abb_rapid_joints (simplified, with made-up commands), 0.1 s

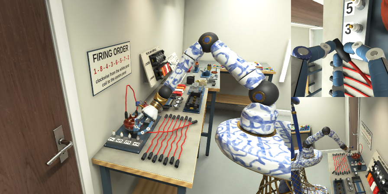R joints 28 49 28 108 77 22 43, 613 106 94, 44 59 -68, -41 -54 -74, 16, tips 0 -16 147, 12 10 147, -17 6 149. Torso joints 579. Base. Camera 271 894 623, 32 -87 -37, -94 -34 -3
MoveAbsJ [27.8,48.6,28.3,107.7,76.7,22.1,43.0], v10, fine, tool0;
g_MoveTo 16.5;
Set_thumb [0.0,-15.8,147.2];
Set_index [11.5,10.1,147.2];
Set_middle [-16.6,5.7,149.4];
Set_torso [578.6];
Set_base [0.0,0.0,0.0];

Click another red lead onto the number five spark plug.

MoveAbsJ [37.1,56.5,36.7,108.8,86.3,22.0,24.4], v400, fine, tool0;
g_MoveTo 1.2;
Set_thumb [0.0,-15.7,147.2];
Set_index [4.6,9.1,144.5];
Set_middle [-8.5,5.4,146.9];
